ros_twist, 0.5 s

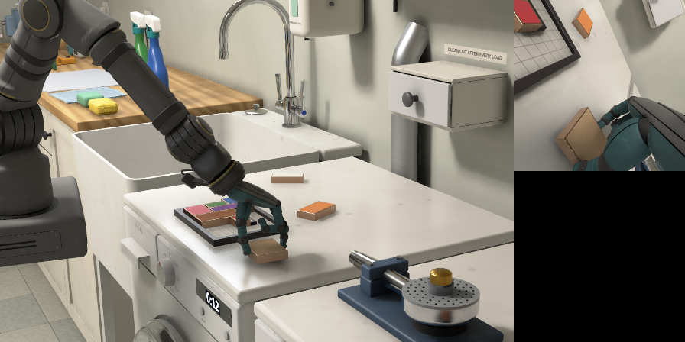R 457 -289 875, 3 -30 -95, 99 11 0, 34, tips 13 7 105, 13 70 105, 5 37 60. Base. Camera 127 -1579 1373, 23 93 -27, 97 -25 -4

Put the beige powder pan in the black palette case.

twist: {linear: {x: -0.051, y: 0.167, z: 0.047}, angular: {x: 0.00, y: -0.01, z: 0.10}}
gripper: {position: 0.019}
thumb: {thumb_x: 0.000, thumb_y: 0.003, thumb_z: -0.002}
index: {index_x: 0.000, index_y: -0.002, index_z: -0.002}
middle: {middle_x: 0.000, middle_y: 0.000, middle_z: -0.006}
cmd_vel: {linear: {x: 0.000, y: 0.000}, angular: {z: 0.000}}
